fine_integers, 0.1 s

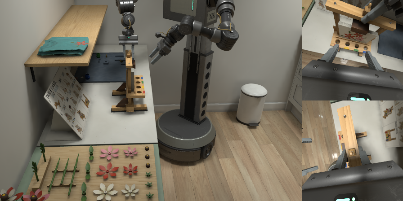R 679 18 1088, 30 30 -91, 72 -69 1, 36. L 595 128 1079, 46 -48 -74, -68 -73 5, 82. Base. Camera 1799 1170 1734, -65 -57 -51, -66 75 1
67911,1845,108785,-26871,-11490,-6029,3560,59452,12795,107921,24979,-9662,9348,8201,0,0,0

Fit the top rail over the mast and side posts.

67835,1852,108262,-26871,-11493,-6040,2537,59437,12774,107930,24978,-9662,9351,8201,-1,0,5
